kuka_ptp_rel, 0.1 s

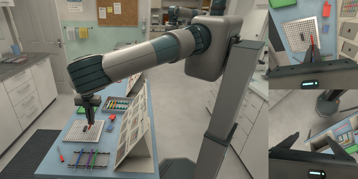R joints 103 59 -86 131 -75 97 -107, 441 -279 406, 0 0 -100, 0 100 0, 128. L joints 62 81 -89 110 -105 66 -19, 435 521 110, 0 0 -100, -78 -62 0, 8. Torso joints 924. Base. Camera -211 884 682, 59 -66 -46, -74 -67 1

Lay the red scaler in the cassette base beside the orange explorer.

L: PTP_REL {A1 0.91, A2 -2.60, A3 -0.10, A4 0.64, A5 -0.58, A6 1.52, A7 3.13}
L: GRIP(0.0)
